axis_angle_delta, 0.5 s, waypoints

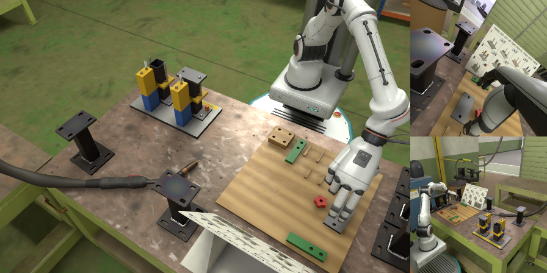R 666 364 114, 1 -1 -100, 99 -12 1, 116, tips 21 -2 177, 34 135 178, 9 135 178, -14 57 94, -30 55 84. Base. Camera 1283 312 981, -53 -39 -76, -54 84 -5

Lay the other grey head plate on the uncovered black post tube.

position: 0.0 0.0 -4.7; gripper: 11.6; thumb: 0.0 0.0 0.0; index: 0.0 0.1 0.0; middle: 0.0 0.0 0.0; ring: 0.0 0.0 0.0; little: 0.0 0.0 0.0
base: 0.0 0.0 0.0
